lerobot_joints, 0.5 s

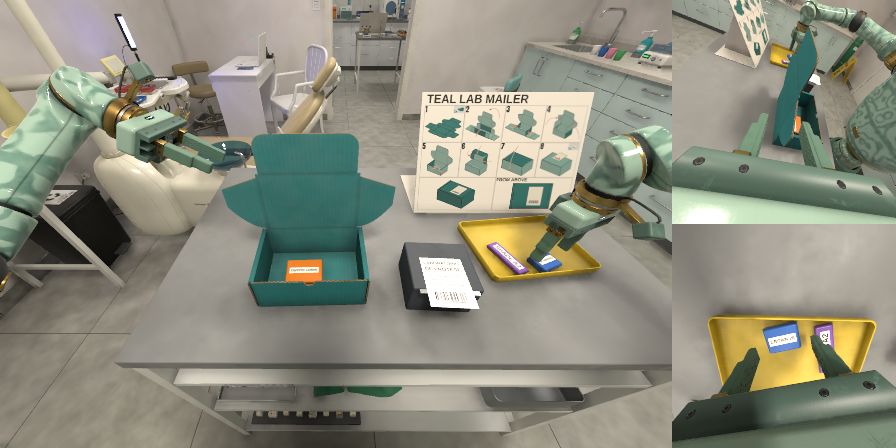R joints 113 64 -111 84 -113 97 147, 527 -451 901, -1 0 -100, -36 93 1, 72. L joints 82 40 -41 62 -100 121 -101, 591 225 1072, -9 -89 -46, -99 3 14, 44. Torso joints 254. Base. Head 0 43. Camera 186 0 1293, 73 0 -68, 0 -100 0
{"right_j1.pos": 113.1, "right_j2.pos": 64.3, "right_j3.pos": -110.7, "right_j4.pos": 83.6, "right_j5.pos": -113.1, "right_j6.pos": 97.4, "right_j7.pos": 147.1, "right_grip.pos": 66, "left_j1.pos": 82.3, "left_j2.pos": 39.6, "left_j3.pos": -40.7, "left_j4.pos": 61.6, "left_j5.pos": -100.3, "left_j6.pos": 120.8, "left_j7.pos": -100.6, "left_grip.pos": 40, "t1.pos": 253.7, "forward.pos": 0.0, "left.pos": 0.0, "turn_left.pos": 0.0, "pan.pos": 0.1, "tilt.pos": 43.0}

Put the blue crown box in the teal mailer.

{"right_j1.pos": 108.1, "right_j2.pos": 64.1, "right_j3.pos": -110.0, "right_j4.pos": 82.8, "right_j5.pos": -112.3, "right_j6.pos": 92.0, "right_j7.pos": 149.0, "right_grip.pos": 66, "left_j1.pos": 82.3, "left_j2.pos": 39.6, "left_j3.pos": -40.7, "left_j4.pos": 61.5, "left_j5.pos": -100.3, "left_j6.pos": 120.9, "left_j7.pos": -100.6, "left_grip.pos": 40, "t1.pos": 253.8, "forward.pos": 0.0, "left.pos": 0.1, "turn_left.pos": 0.0, "pan.pos": 0.1, "tilt.pos": 43.0}
